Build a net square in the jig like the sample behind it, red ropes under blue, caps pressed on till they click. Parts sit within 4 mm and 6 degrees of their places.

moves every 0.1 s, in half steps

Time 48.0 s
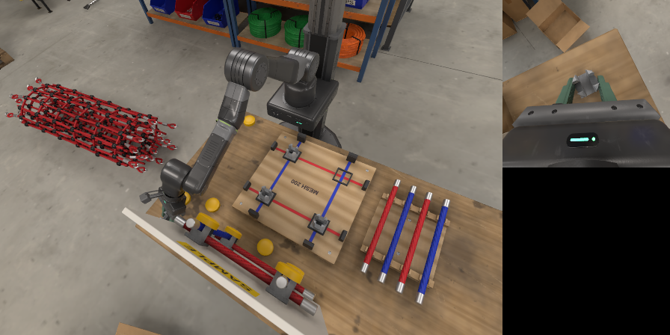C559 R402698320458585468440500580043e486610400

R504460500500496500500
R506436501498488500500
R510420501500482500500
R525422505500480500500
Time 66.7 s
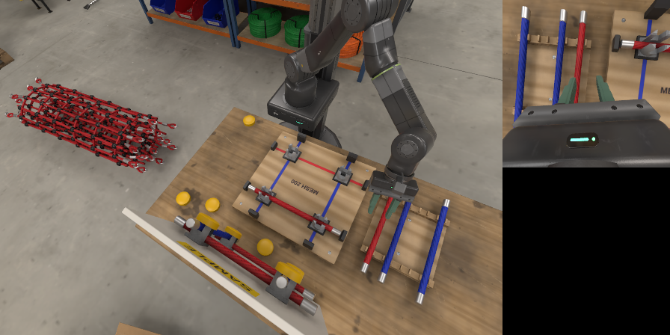C559 R577684313481588457409500540038e565584415

R538522495502528500500
R528516497500520498500
R516508500500514498500
R508504501500508500500
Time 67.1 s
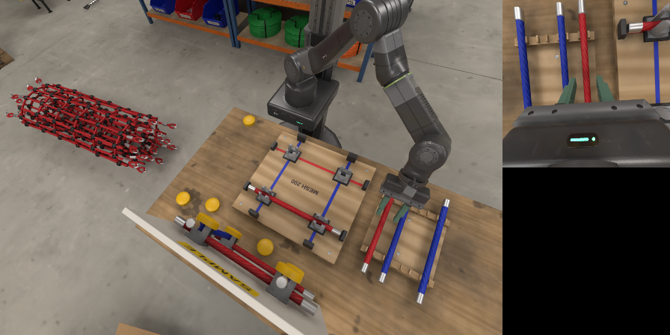C559 R582687312475589461415500553038e571590411

hold
hold
hold
hold
R498510500
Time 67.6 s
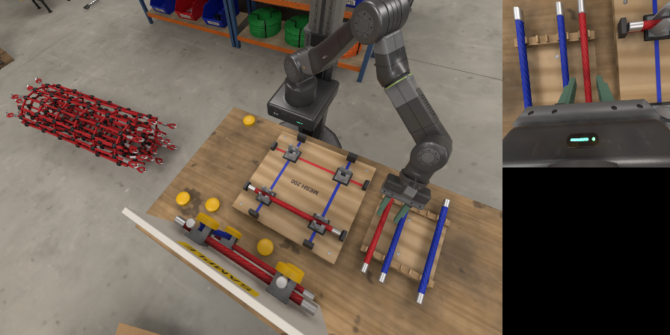C559 R583688312475588461416500554038e571590410

R496522497
R493532493
R491536493
R493532495
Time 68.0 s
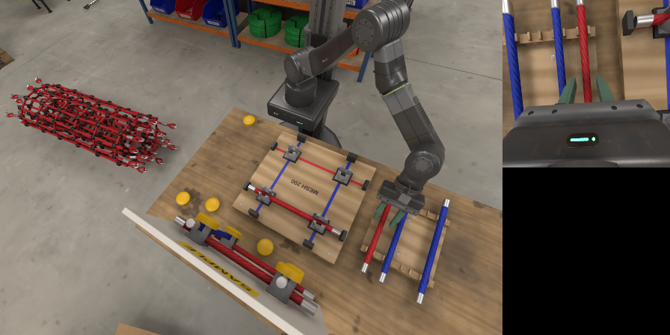C559 R581695310475588461416500554038e572594407

R496522497
R498510498
hold
hold
R498498502500500498462
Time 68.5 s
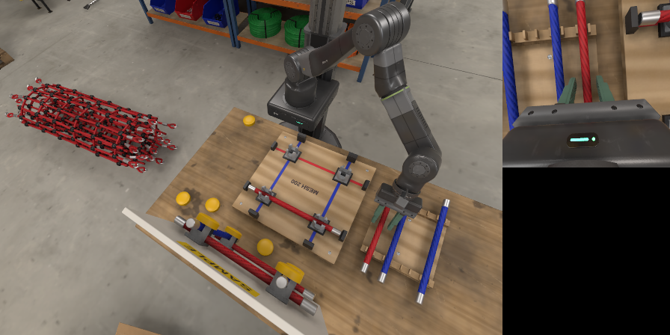C559 R581698309475588461416500554038e572595405

hold
hold
R500498502
hold
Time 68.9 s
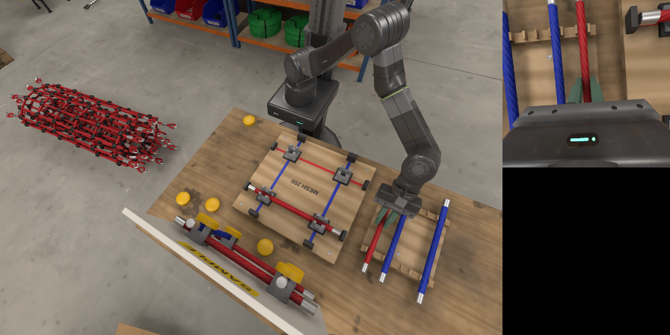C559 R581698309475589461416500554014e572595405

hold
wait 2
R500484502
R500468502498498502500
R500458502498490502500
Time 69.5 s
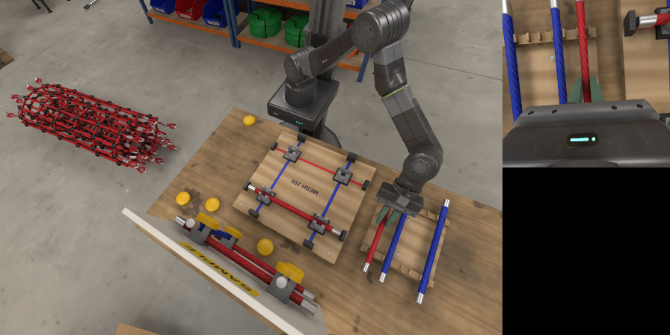C559 R581696309475589461416500554014e572594407

R500454502500480500500
R497444506500472500500
R492440513500468500500
R481448527500466500500
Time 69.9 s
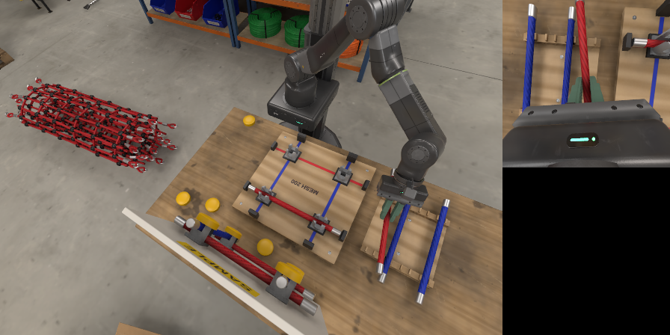C559 R580683311483588456406500535014e567586413

R472462538500464500500
R465476547500464500500
R462488551500466500500
R460496553500466500500
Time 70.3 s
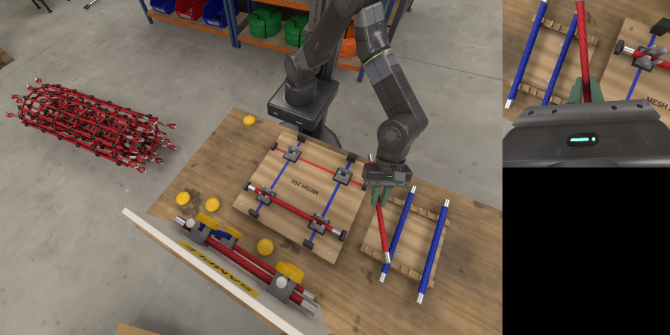C559 R573678320496588453400500509014e559577423

R462498553500464500500
R462498553502464500500
R462498553502464500500
R460498553500464500500
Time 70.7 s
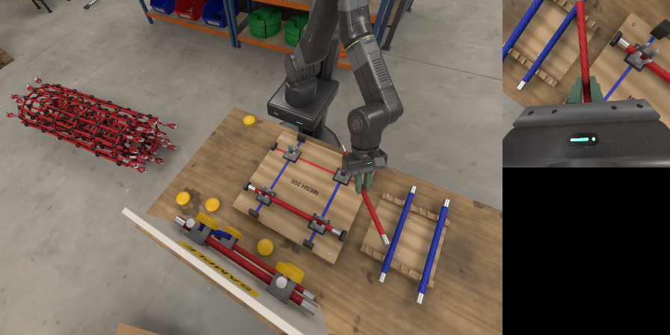C559 R565678331509588454402500481014e551571432

R461498555500464500500
R461498555500464500500
R461498555500464502500
R461498555500464502500
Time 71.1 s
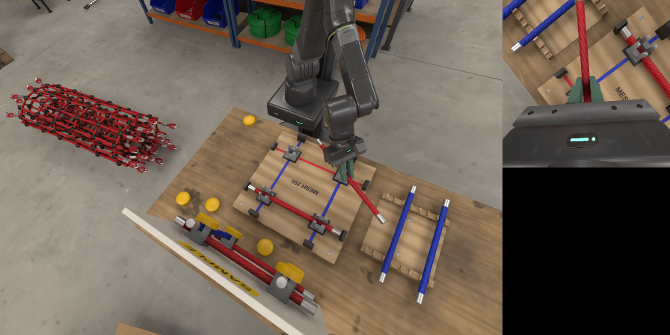C559 R556678343521588458411500455014e544567440

R461498555500462500500
R461498555502462500500
R461498555502464502500
R461500555500464502500
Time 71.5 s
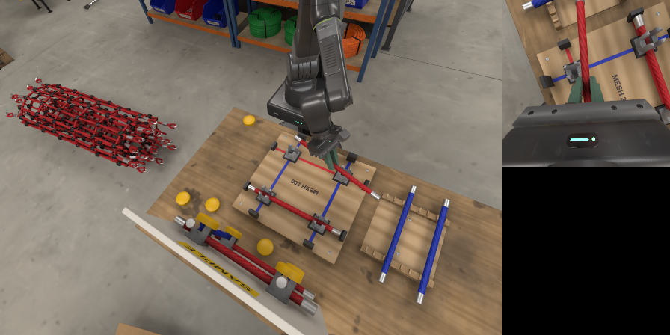C559 R548678355532588466427500432014e538565445

R462500553500464500500
R465504547500470500500
R472510538500476500500
R483520524500486500500
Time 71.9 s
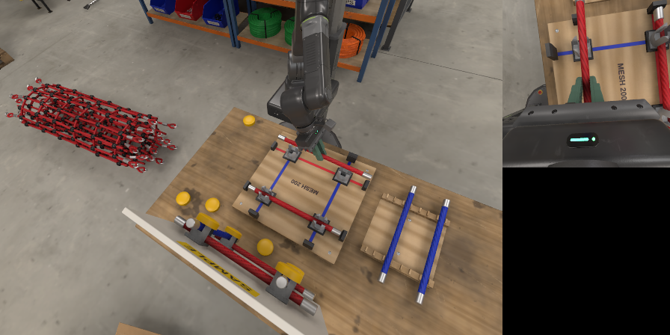C559 R541679365539588474445500417014e534564448

R489528511
R497522504
R498512502
R500504502
